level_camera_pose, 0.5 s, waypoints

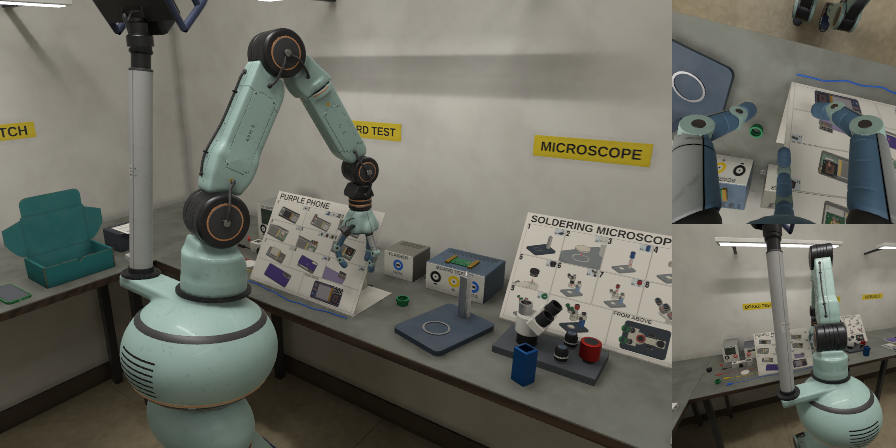R 59 525 1284, 1 100 0, -55 1 84, 70, tips 0 -43 146, 37 22 146, -37 22 146. Base. Camera 686, 0 31 95, 100 1 0
R515631571501600500445501584070t500500500i500500500m500500500 B500500500

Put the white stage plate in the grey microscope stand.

R474624597500600500450501587071i501501500
